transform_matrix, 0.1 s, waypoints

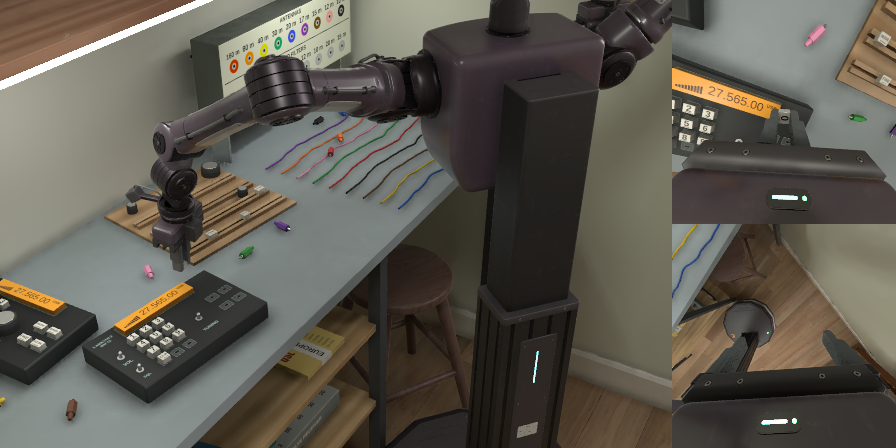R 326 -393 329, 0 0 -100, 0 -100 0, 110. L 150 626 105, 15 3 -99, 75 -65 9, 15. Base. Camera -1244 736 1038, 81 -25 -53, -31 -95 -3
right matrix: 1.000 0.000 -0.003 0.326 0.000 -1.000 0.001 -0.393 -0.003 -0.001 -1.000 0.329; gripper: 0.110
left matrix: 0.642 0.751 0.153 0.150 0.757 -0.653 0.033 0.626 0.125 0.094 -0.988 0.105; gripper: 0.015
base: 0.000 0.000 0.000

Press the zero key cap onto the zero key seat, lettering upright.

right matrix: 1.000 0.000 -0.002 0.325 0.000 -1.000 0.001 -0.394 -0.002 -0.001 -1.000 0.329
left matrix: 0.473 0.870 0.141 0.115 0.876 -0.481 0.028 0.634 0.092 0.110 -0.990 0.104; gripper: 0.000
base: -0.001 0.001 0.001
